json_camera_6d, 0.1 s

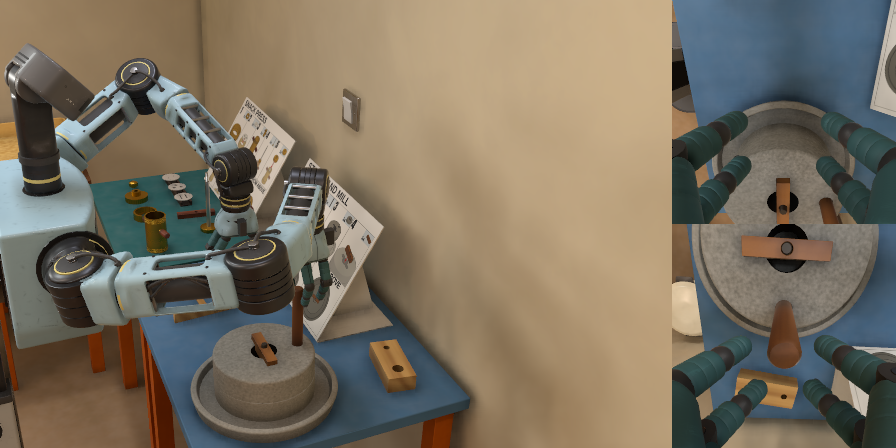R -56 127 1503, -3 89 45, -46 -42 78, 42, tips 19 -30 131, 19 29 131, -19 22 132, -19 -21 132. L -205 85 1616, -4 89 45, 92 -15 37, 50, tips 19 33 131, 19 -33 131, -19 -33 131, -19 33 131. Base. Camera 1015, 3 -89 -45
{"right": {"position": [-0.056, 0.127, 1.503], "rotation": [-0.887, 0.183, -0.423, -0.460, -0.417, 0.784], "gripper": 0.042, "thumb": [0.019, -0.030, 0.131], "index": [0.019, 0.029, 0.131], "middle": [-0.019, 0.022, 0.132], "ring": [-0.019, -0.021, 0.132]}, "left": {"position": [-0.205, 0.085, 1.616], "rotation": [-0.400, -0.428, 0.811, 0.916, -0.151, 0.372], "gripper": 0.050, "thumb": [0.019, 0.033, 0.131], "index": [0.019, -0.033, 0.131], "middle": [-0.019, -0.033, 0.131], "ring": [-0.019, 0.033, 0.131]}, "base": [0.000, 0.000, 0.000]}

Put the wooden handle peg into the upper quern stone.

{"right": {"position": [-0.056, 0.109, 1.493], "rotation": [-0.887, 0.183, -0.423, -0.460, -0.416, 0.784], "gripper": 0.060, "thumb": [0.019, -0.038, 0.131], "index": [0.019, 0.038, 0.131], "middle": [-0.019, 0.038, 0.131], "ring": [-0.019, -0.038, 0.131]}, "left": {"position": [-0.205, 0.085, 1.616], "rotation": [-0.400, -0.428, 0.811, 0.916, -0.151, 0.372], "gripper": 0.050, "thumb": [0.019, 0.033, 0.131], "index": [0.019, -0.034, 0.131], "middle": [-0.019, -0.033, 0.131], "ring": [-0.019, 0.034, 0.131]}, "base": [0.000, 0.000, 0.000]}
